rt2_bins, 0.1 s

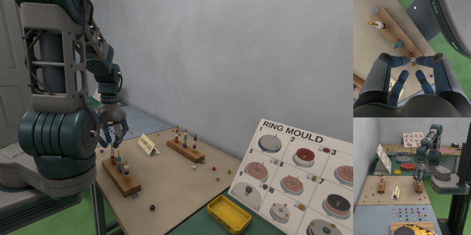R 300 53 127, 1 0 -100, -8 100 0, 34, tips 0 -26 157, 27 0 157, 0 26 157, -26 0 158. Base. Camera 79 -560 442, 64 71 -31, 76 -65 7

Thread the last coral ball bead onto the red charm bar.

0 137 121 129 128 128 124 196 128 128 128 128 128 128 128 128 128 128 128 128 128 128 128
